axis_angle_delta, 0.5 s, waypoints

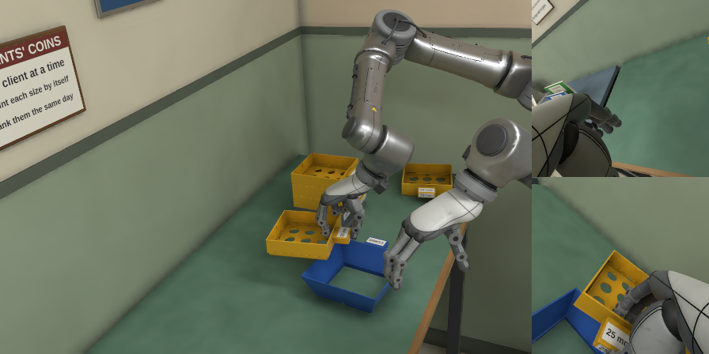R 635 -106 128, 0 0 -100, 87 -50 0, 32, tips 14 25 134, 27 73 135, 8 74 135, -11 46 60. L 579 216 241, 0 0 -100, -100 0 0, 104, tips 9 10 133, 25 -112 135, 6 -113 135, -11 -113 131. Base. Camera 917 937 807, -11 -89 -44, -98 17 -10

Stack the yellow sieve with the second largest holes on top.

right position: 0.2 0.1 -0.1; rotation: -0.26 0.09 0.96 0.8; gripper: 1.8; thumb: 0.6 4.2 -1.7; index: -0.3 -2.1 -0.7; middle: -0.2 -2.1 -1.0; ring: 0.0 0.0 0.0
left position: 0.1 -0.1 -0.1; rotation: 0.17 0.98 0.00 0.1
base: -3.3 -4.2 3.3
